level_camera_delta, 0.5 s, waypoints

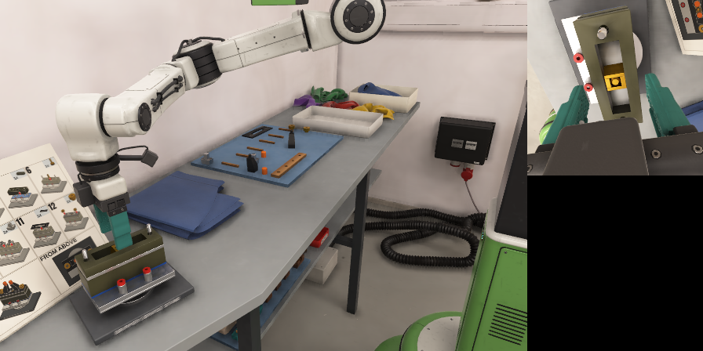R -289 396 610, 1 100 0, -65 1 76, 65. Base. Camera 1397, -1 42 91, 100 3 0

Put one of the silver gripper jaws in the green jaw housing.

R530465582500495500464 B500500500
